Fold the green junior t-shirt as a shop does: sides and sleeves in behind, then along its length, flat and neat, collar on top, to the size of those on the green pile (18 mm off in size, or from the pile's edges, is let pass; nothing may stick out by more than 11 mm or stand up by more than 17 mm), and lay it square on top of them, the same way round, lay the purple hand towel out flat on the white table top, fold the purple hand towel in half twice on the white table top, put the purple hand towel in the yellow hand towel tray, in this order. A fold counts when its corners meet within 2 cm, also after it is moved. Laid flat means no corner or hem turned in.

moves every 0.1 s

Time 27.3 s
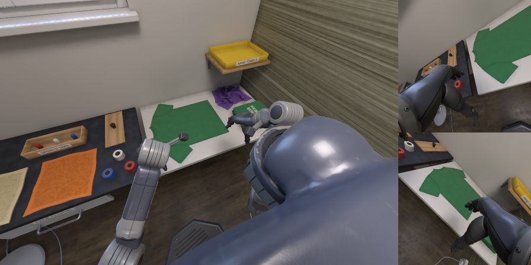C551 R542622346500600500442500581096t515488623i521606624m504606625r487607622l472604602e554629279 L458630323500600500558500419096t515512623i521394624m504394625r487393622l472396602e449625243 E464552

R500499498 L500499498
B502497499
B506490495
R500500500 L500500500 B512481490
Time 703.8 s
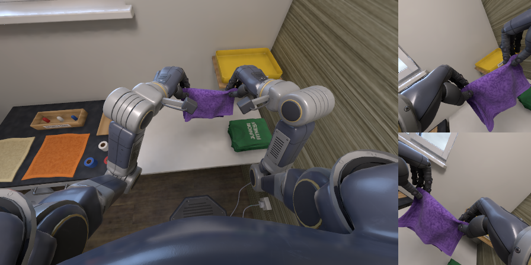C560 R526583342472587540478453586003t515534625i522553626m503553627r487548622l473549610e557626280 L488583341524587543486547413005t523465625i523443627m505446627r488453622l473451609e437620280 E494560

R500490499e499488490 L499490499e499489492
hold
L500499499
L500499499
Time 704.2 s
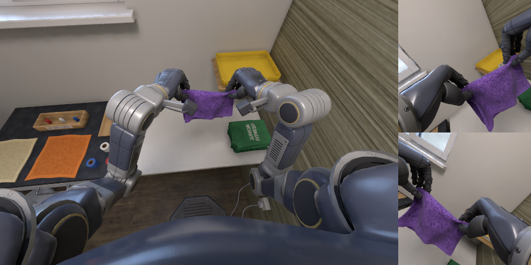C559 R526585342472587540478453586003t515534625i522553626m503553627r487548622l473549610e557625277 L488585341524587543486547413005t523465625i523443627m505446627r488453622l473451609e437620278 E494560

hold
hold
hold
hold
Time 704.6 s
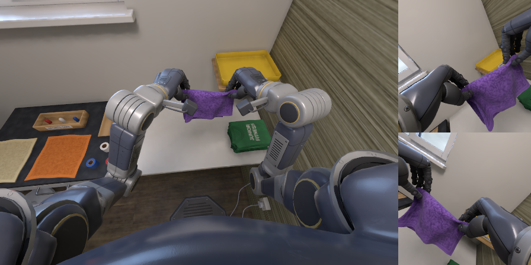C560 R526585342472587540478453586003t515534625i522553626m503553627r487548622l473549610e557625277 L488585341524587543486547413005t523465625i523443627m505446627r488453622l473451609e437620278 E494560

hold
hold
hold
hold
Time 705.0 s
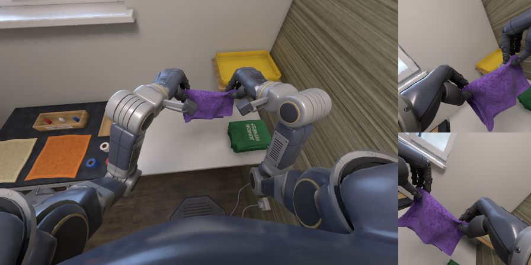C560 R526585342472587540478453586003t515534625i522553626m503553627r487548622l473549610e557625277 L488585341524587543486547413005t523465625i523443627m505446627r488453622l473451609e437620278 E494560

hold
hold
hold
hold
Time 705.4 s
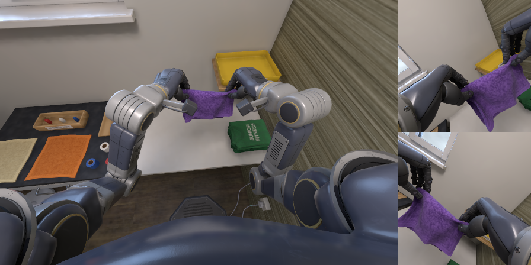C560 R526585342472587540478453586003t515534625i522553626m503553627r487548622l473549610e557625277 L488585341524587543486547413005t523465625i523443627m505446627r488453622l473451609e437620278 E494560

B506500497
B516500492
B527500487
R500501505 B536499483
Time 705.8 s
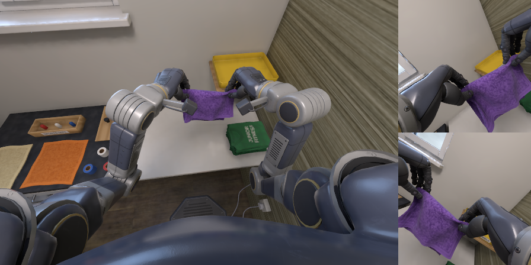C559 R526584343472587541478453585003t515534625i522553626m503553627r487548622l473549610e557626278 L488584342524587543486547413005t523465625i523443627m505446627r488453622l473451609e437620278 E494560

B543499479
B548499476
B550498476
R501499497 B548498477
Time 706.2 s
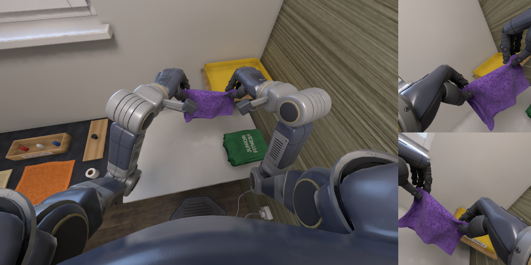C560 R526585342472587540477454586003t515534625i522553626m503553627r487548622l473549610e557625274 L488585341524587542486546413005t523465625i523443627m505446627r488453622l473451609e437620274 E494560

Li497520492 B544499478
B538499480
B531499485
Li492518493 B521500490
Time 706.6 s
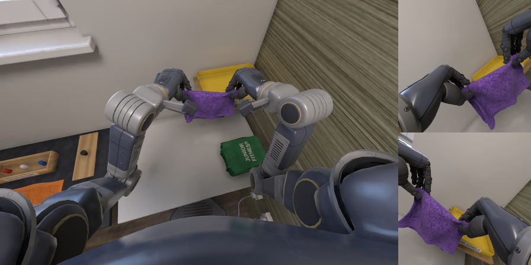C560 R526585341472587540478454586003t515534625i522553626m503553627r487548622l473549610e557625275 L488585340524587542486546413005t525466625i528445627m505448627r488453622l473451609e437620275 E494560

Lt493471488 B510500495
Lm500510495
Li498520492
hold
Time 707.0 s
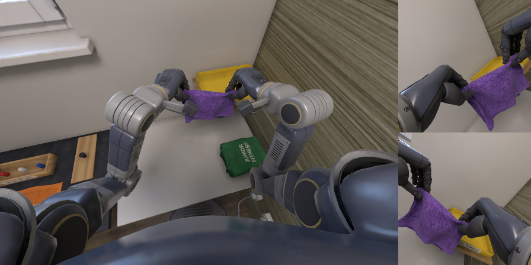C559 R526584341472587540478453585003t515534625i522553626m503553627r487548622l473549610e557625277 L488584340524587543486547413004t524465625i522444627m504449626r488453622l473451609e437620278 E494560

Li499521492
Li497520492
hold
Lt494471488m501510495
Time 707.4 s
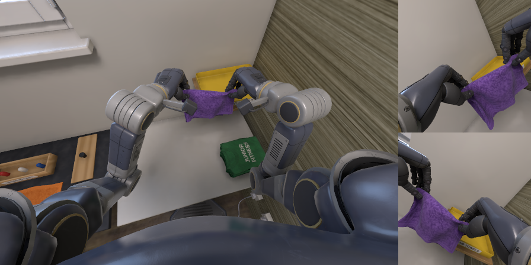C560 R526585342472587540478454586003t515534625i522553626m503553627r487548622l473549610e557625277 L488585341524587543486547413004t524466625i522444627m504449626r488453622l473451609e437620277 E494560

hold
hold
R500499497
hold
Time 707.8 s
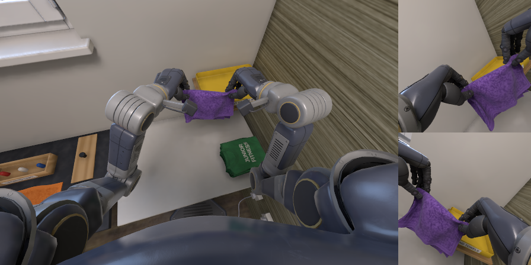C559 R526584342472587540478453585003t515534625i522553626m503553627r487548622l473549610e557625277 L488584341524587543486547413004t524466625i522444627m504450626r488453622l473451609e437620278 E494560

hold
hold
hold
hold
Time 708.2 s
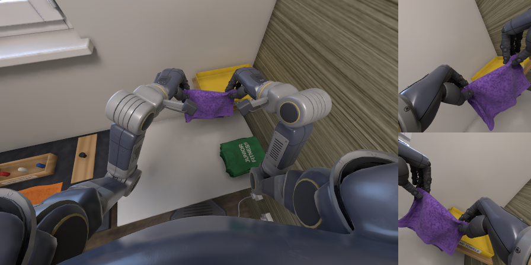C560 R526585342472587540478453586003t515534625i522553626m503553627r487548622l473549610e557625277 L488585341524587543486547413004t524466625i522444627m504450626r488453622l473451609e437620278 E494560

hold
hold
hold
hold
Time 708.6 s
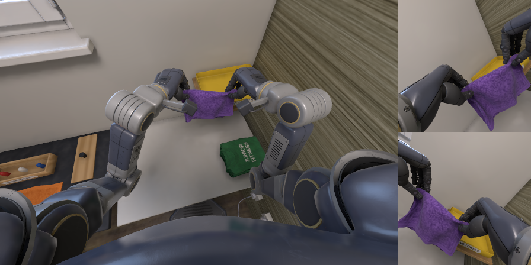C559 R526585342472587540478453586003t515534625i522553626m503553627r487548622l473549610e557625277 L488584341524587543486547413004t524466625i522444627m504450626r488453622l473451609e437620278 E494560

hold
hold
hold
hold
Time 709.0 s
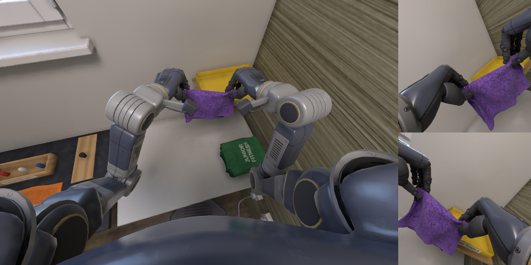C560 R526585342472587540478453586003t515534625i522553626m503553627r487548622l473549610e557625277 L488584341524587543486547413004t524466625i522444627m504450626r488453622l473451609e437620278 E494560

hold
R503499502 L502499501
R506499505 L505499504
R508499507 L507499505500499500500
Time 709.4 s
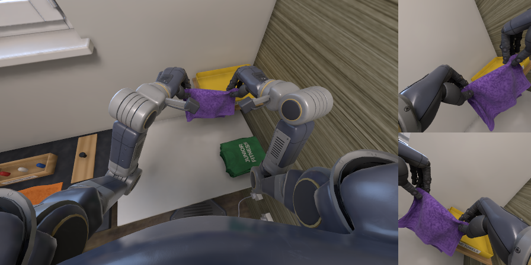C559 R528584343472587540477453586003t515534625i522553626m503553627r487548622l473549610e558625278 L490584342524587543486547413004t524466625i522444627m504450626r488453622l473451609e438619279 E494560

R509498508501500499500 L508499506
R509498509 L509499507501499500500
R510499509501501499500 L510499508
R511499510 L511498508500498499500
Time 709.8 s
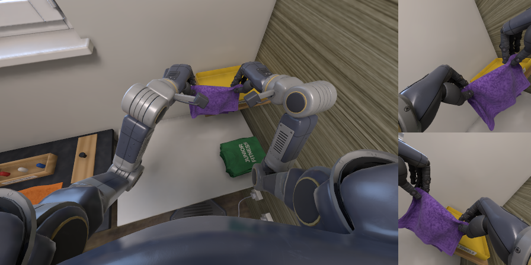C560 R532584348473587541477453585003t515534625i522553626m503553627r487548622l473549610e559624279 L494584346523587543487547413004t524466625i522444627m504450626r488453622l473451609e439618282 E494560

R512499512500500499500 L512498509
R513499514500500499500 L513499510500498500500
R513499514501501499500 L513499511
R514499515501501499500 L514499511501498500500
